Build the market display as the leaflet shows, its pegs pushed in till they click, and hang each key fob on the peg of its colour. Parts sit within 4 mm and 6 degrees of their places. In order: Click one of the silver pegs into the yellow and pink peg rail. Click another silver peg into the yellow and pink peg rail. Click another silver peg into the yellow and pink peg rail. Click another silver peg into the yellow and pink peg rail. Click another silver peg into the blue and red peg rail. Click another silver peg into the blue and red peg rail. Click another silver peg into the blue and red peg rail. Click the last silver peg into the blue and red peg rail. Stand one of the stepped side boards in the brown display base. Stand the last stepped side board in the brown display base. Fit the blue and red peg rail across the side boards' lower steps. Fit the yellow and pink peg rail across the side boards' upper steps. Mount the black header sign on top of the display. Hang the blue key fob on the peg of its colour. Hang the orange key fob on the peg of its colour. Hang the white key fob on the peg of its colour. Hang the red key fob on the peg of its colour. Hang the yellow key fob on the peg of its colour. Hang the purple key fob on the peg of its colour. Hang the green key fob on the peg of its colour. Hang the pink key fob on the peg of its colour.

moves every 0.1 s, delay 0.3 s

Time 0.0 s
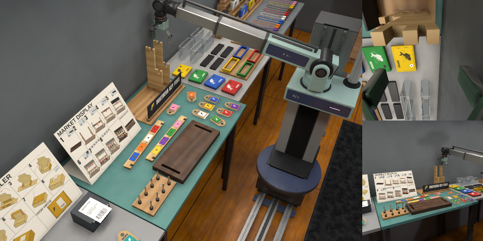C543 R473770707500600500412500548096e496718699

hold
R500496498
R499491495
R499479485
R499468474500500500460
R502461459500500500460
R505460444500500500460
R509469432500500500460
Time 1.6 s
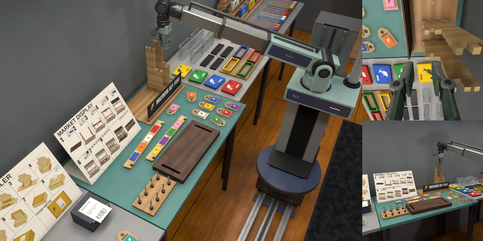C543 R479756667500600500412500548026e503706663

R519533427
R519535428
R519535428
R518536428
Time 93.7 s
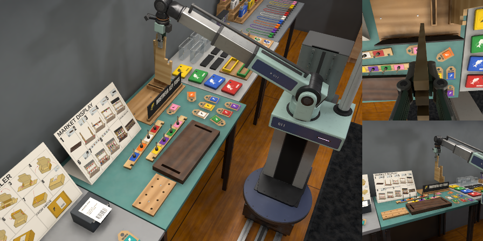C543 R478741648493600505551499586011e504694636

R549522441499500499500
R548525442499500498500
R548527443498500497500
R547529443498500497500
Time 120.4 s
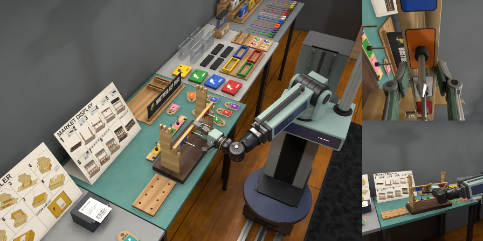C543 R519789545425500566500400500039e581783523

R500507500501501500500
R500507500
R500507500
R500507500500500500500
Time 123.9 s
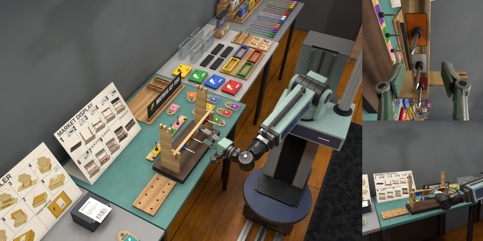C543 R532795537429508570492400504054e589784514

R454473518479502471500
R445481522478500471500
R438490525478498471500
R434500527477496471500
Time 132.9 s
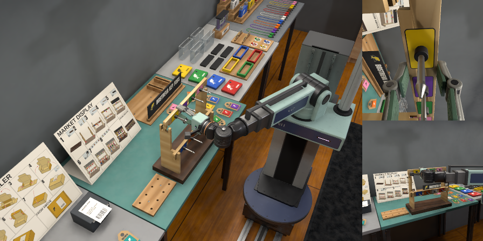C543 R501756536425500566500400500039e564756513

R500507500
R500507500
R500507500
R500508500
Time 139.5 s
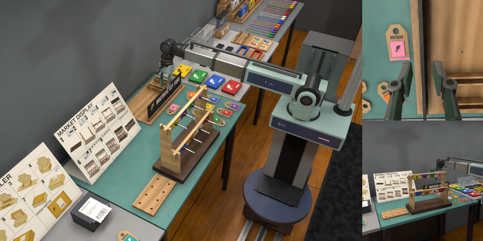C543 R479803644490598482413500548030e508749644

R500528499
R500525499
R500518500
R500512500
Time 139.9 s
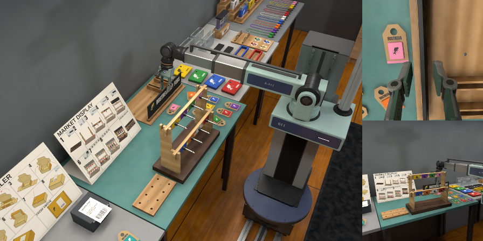C543 R479809644490598482412500548030e508753644

hold
hold
hold
R500500500500500500470
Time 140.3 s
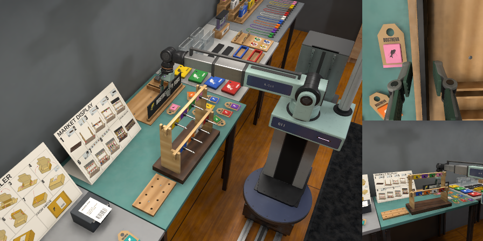C543 R479815644490598482413500548030e508759644

hold
hold
hold
hold
hold
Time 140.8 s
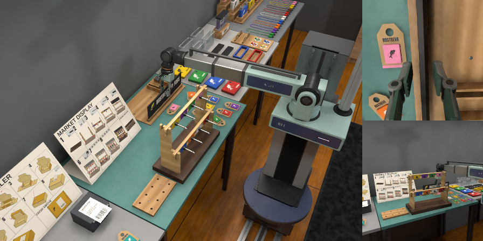C543 R479816644490598482413500548024e508760644

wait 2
R500494500
R500487500
R500478500
R500472499
R501464495
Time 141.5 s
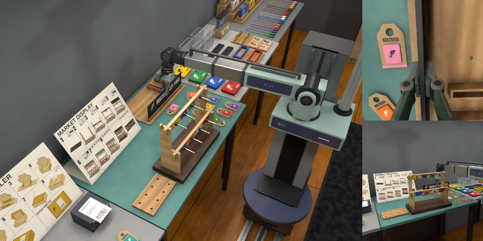C543 R479816644490598482413500548005e508760644

R502457488
R506450477
R508444466
R511441457
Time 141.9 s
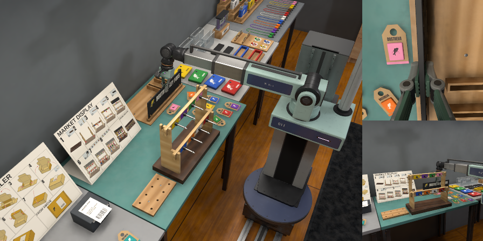C543 R479808643490598482413500548005e508753643

R512441451
R513443447500500500500
R514445445
R515447443500501500500
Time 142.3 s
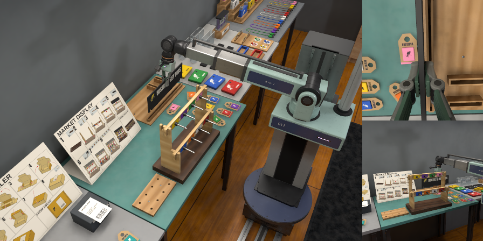C543 R481792635490598482413500548005e510739636

R515448441
R516450440
R516452439499501500500
R517454438
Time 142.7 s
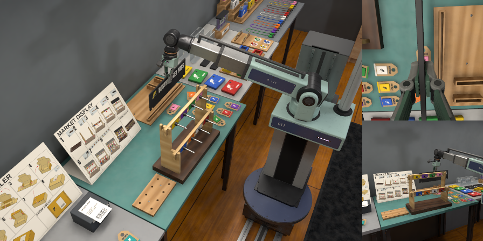C543 R485774618490598483413500549005e514724621

R517455437499501499500
R517456436499502499500
R517458435
R518462433
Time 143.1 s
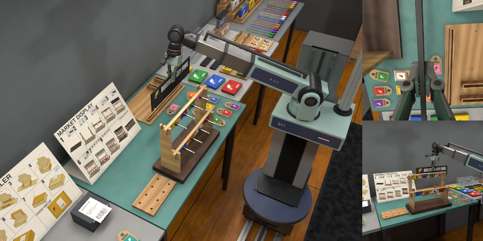C543 R490759599490598483413500550005e519711604

R519466432499501500500
R518476435
R517486441
R513497454
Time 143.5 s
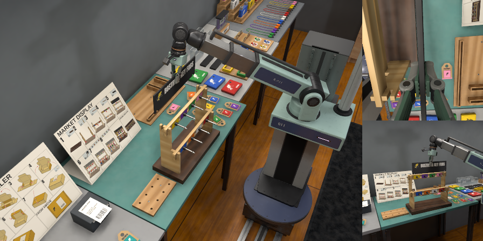C543 R496745579490598483414500552005e524700587

R510504468
R506507481
R503507491
hold
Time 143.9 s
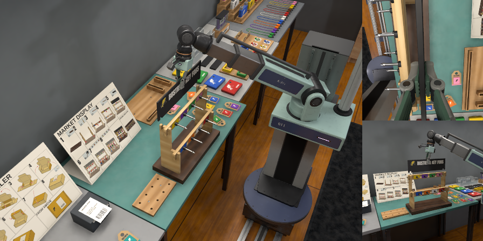C543 R501740560490598482415501552005e529695571

R500502498
hold
hold
hold
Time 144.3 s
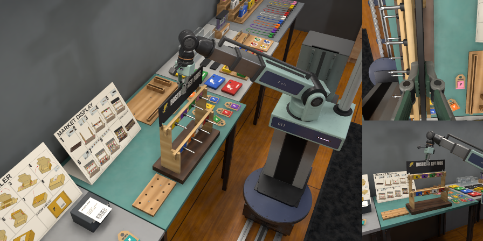C543 R502742555490598482415501552005e531697568

hold
R501500501
R501501502
R501502502
R501503501
R500504500
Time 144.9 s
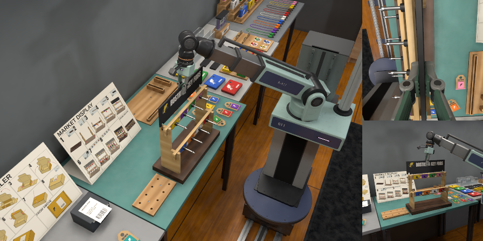C543 R502742555490598482415501552005e530697567

R500505500
R500506500
R500507500
R500507500
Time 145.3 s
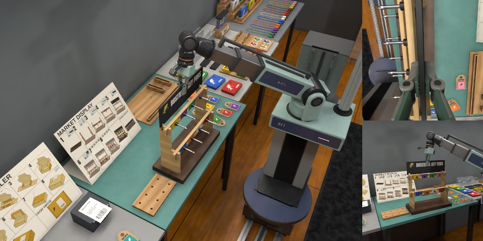C543 R503743555490598482415501552005e531698568

R500507500
R500507500
R500508500
R500508500
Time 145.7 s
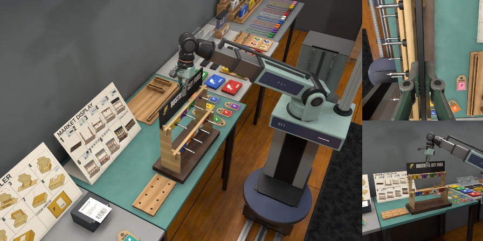C543 R503745555490598482415501552005e531701568

R500508500
R501507500
R501507500
R500507500
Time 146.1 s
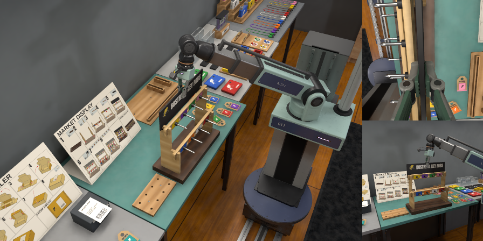C543 R503747555490598482415501552005e531702568

R500507500
R500507500
R500507500
R500506500
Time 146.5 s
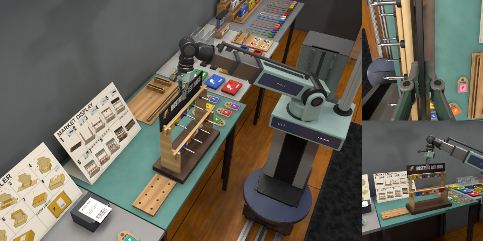C543 R503750555490598482414501552005e531704568

R500504500
hold
hold
hold
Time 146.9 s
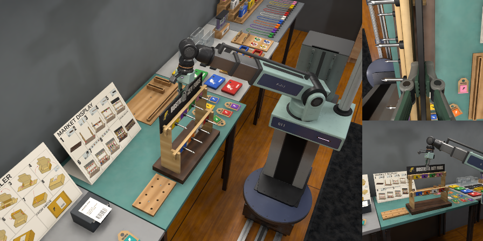C543 R503752555490598482415501552005e531706568

R500501500500500500522
hold
hold
hold
hold
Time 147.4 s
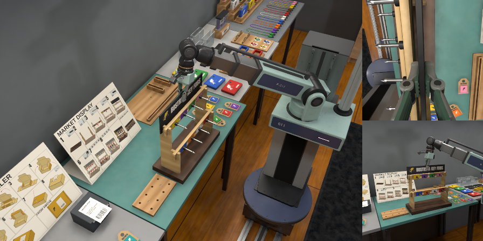C543 R503752555490598482415501552005e531707568

hold
R500498500
R500493500
R500485500
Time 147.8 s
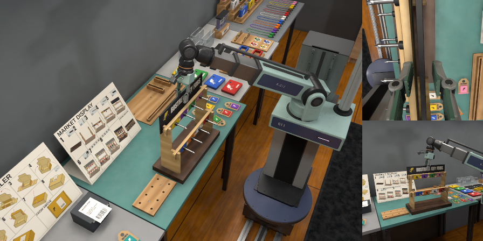C543 R503753555490598482415501552028e531707568

R500475500
R500468500500500500526
R500464500500500501500
R500466500
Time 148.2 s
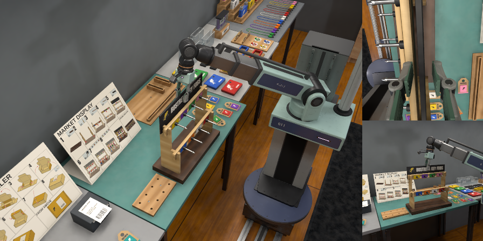C543 R503751555490598482415501552028e531705568

R500473500
R500481500
R500488500500500499500
R500492500
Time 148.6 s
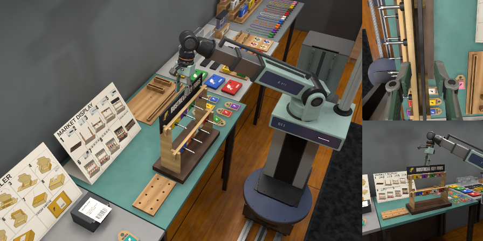C543 R503741555489598482415500552043e531697568

hold
hold
hold
hold
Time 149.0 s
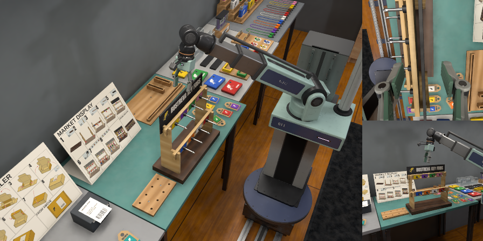C543 R503736555489598482415500552054e531692568

B497500500
B490500500
B480500500
B470500500
B460500501
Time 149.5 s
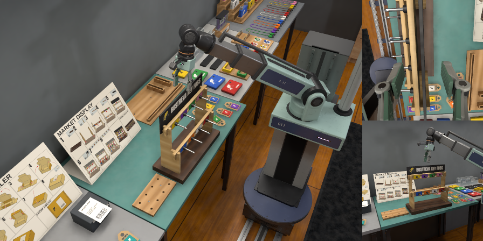C543 R503735556490598482415501552054e531691568

B451500501
B443500501
B437500500
B432500500
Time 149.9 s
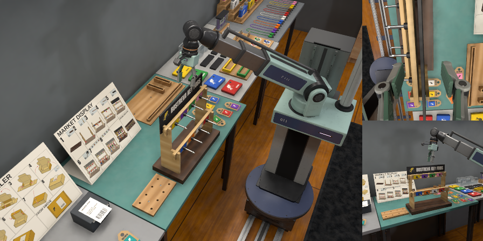C543 R508735565490598482415501552054e536692577

B429500501
B428500501
B428500501
B429501500
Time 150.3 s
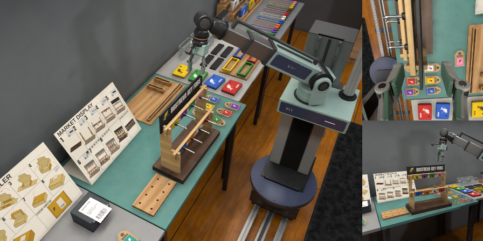C543 R520735587490598482414501552054e548692599

B432501501
B438500501
B444500501
B451500500
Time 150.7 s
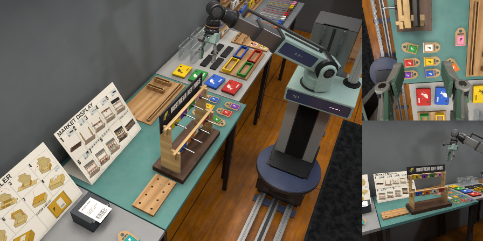C543 R535735612490598482414501552054e562692625

B460500500
B470501500
B480501500
B490500500
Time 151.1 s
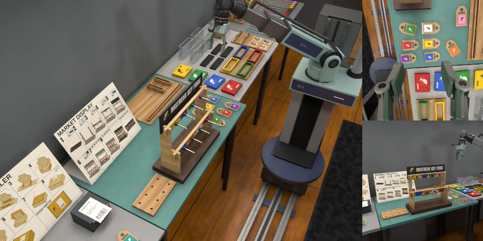C543 R546735633490598482414501551054e574692645

hold
hold
hold
hold
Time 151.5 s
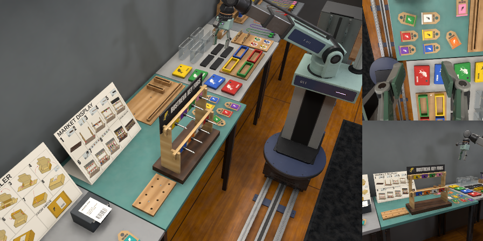C543 R551735641490598482414501551054e579692653

hold
R500506501
R500514502
R500529504
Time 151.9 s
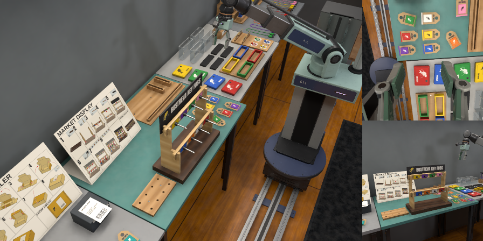C543 R551735641490598482414501551054e578692653

R500544505501500500500
R499559507502499499500
R499569509503499499500
R499574510504499499500
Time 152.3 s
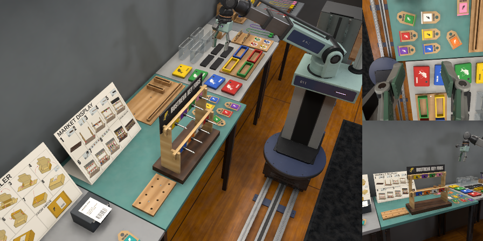C543 R551740642490598482414501551054e579695654

R500577511504499499500
R500577510504499498500
R500578510504499498500
R499577510504498498500
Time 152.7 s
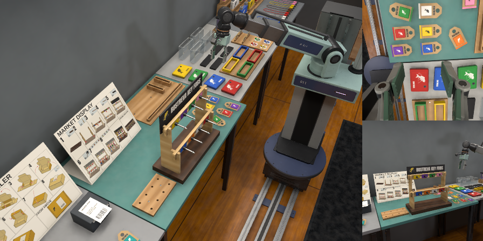C543 R550761644491598485414500551054e579711655

R500577511505498498500
R500577512507497497500
R500576512509497496500
R500570510508497496500
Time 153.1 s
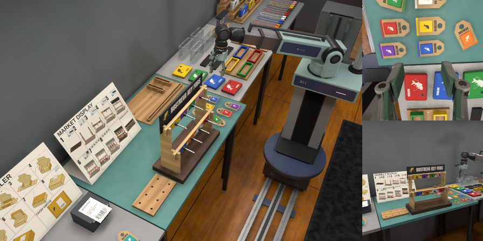C543 R550786647494599489413500549054e578732655

R500562509507497496500
R501548507
R501535505
R500522503502499499500
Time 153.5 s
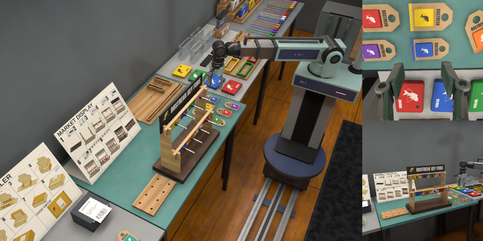C543 R550809651498600497411500546054e576751655

R500513502
hold
R500503500500500500500
hold
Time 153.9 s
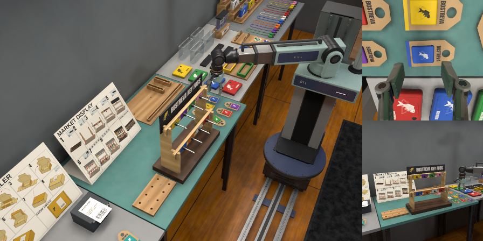C543 R550820652500600500411500545054e575762655

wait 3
R500500499
hold
hold
R499504499
R499510499
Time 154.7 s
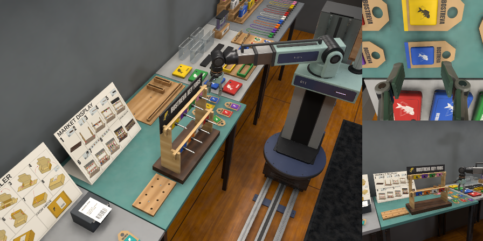C543 R550821652500600500411500545054e575763654

R499517499
R500523500
R500523500
R500520500
R500513500
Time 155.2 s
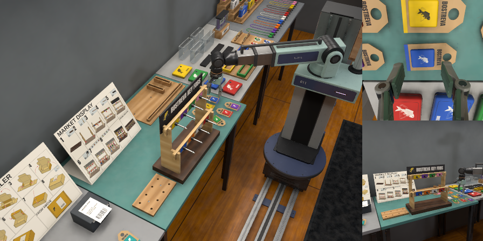C543 R550824652500600500411500545054e575767654

R500508500
R500505500
R500502500
hold
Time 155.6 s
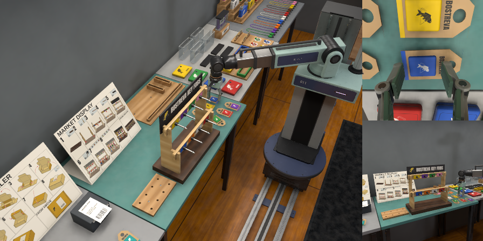C543 R550830652500600500411500545054e575771654

R500500500500500500480
hold
hold
hold
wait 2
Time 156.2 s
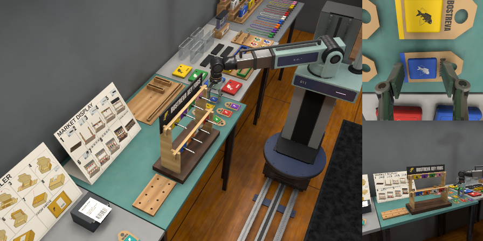C543 R550831652500600500411500545054e575772654

hold
hold
hold
R500500500500500500504
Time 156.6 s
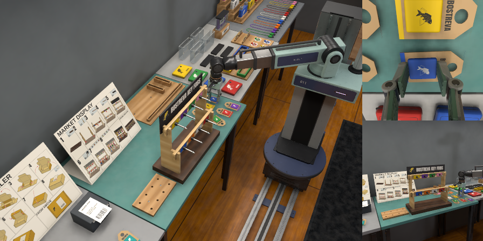C543 R550831652500600500411500545041e575772654

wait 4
R500494500
R500486499
R501473495501500502500
R503462488502500504500
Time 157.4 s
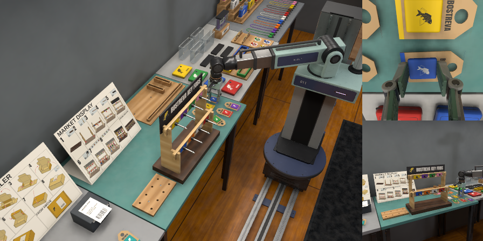C543 R550831652500600500411500545041e575772654

R505453474505501509500
R508447460507501514500
R509447448510501519500
R509449440511501522500
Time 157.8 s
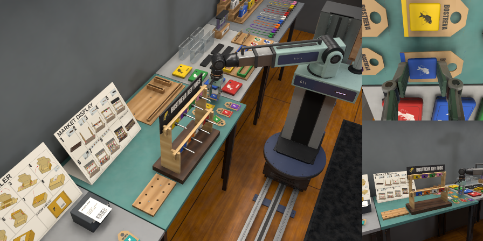C543 R550823650498600501411498545041e576766653

R508453434511501522500
R507457430510501522500
R505461428510501521500
R503464426509500520500
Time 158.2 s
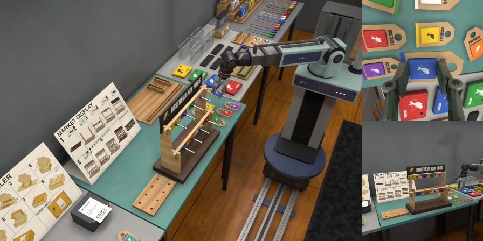C543 R553807635479597512414476544041e587754637

R500468425509501519500
R497472423509501519500
R494476422510501519500
R492479420510501519500
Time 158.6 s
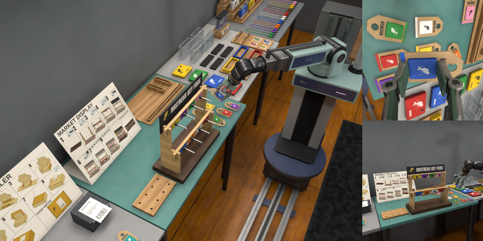C543 R554794612458588522422453541041e599747614

R489484420510501519500
R487488419509501519500
R484494420509501518500
R482497420509501518500
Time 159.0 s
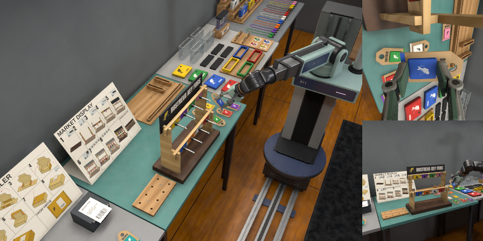C543 R553787588442575532434434536041e604746589

R480503421510501518500
R479508421510501519500
R478515422511501519500
R477520424511501519500
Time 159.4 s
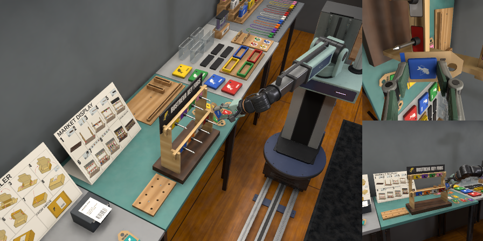C543 R548785563430559540449419530041e605751563

R476527427511501519500
R476533430511501519500
R474539434512501520500
R473544439512500520500
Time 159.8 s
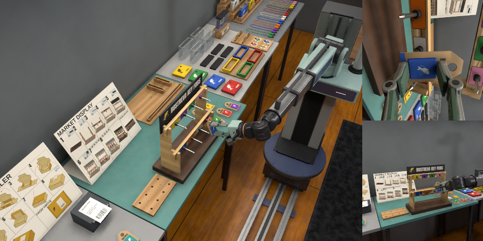C543 R541789539420538547467408520041e602764536

R471544449512500518500
R471540461510500515500
R474530476507500511500
R478520489
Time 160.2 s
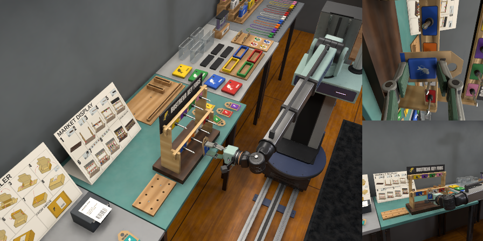C543 R533801519415514551488401508041e596785513

R484510498502500503500
R490505501
hold
R497500501
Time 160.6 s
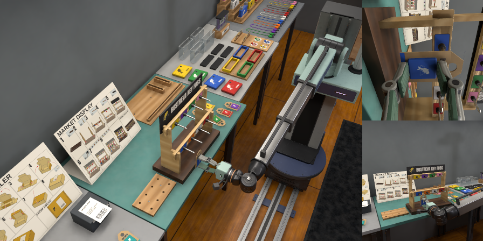C543 R525810511414500552500400500041e588803502

R499500501
hold
hold
R498500502
